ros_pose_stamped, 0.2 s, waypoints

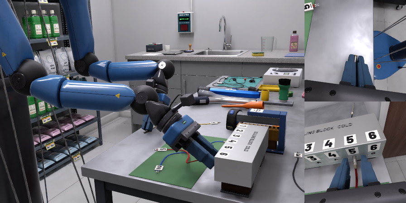R 693 -120 53, 81 -5 -59, -6 -100 -1, 26. L 403 130 18, -10 -56 -82, -99 17 0, 7. Base. Camera 855 -806 382, -40 88 -25, 91 41 -4
right_pose: {position: {x: 0.6934, y: -0.1197, z: 0.0530}, orientation: {x: 0.890, y: -0.029, z: 0.454, w: 0.011}}
right_gripper: {position: 0.0259}
left_pose: {position: {x: 0.4027, y: 0.1303, z: 0.0185}, orientation: {x: 0.615, y: -0.730, z: 0.192, w: 0.228}}
left_gripper: {position: 0.0069}
base: {forward: 0.0000, left: 0.0000, turn_left: 0.000}

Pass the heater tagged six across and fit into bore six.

right_pose: {position: {x: 0.6876, y: -0.1196, z: 0.0636}, orientation: {x: 0.890, y: -0.028, z: 0.454, w: 0.012}}
left_pose: {position: {x: 0.4039, y: 0.1289, z: 0.0376}, orientation: {x: 0.616, y: -0.728, z: 0.193, w: 0.231}}
left_gripper: {position: 0.0000}
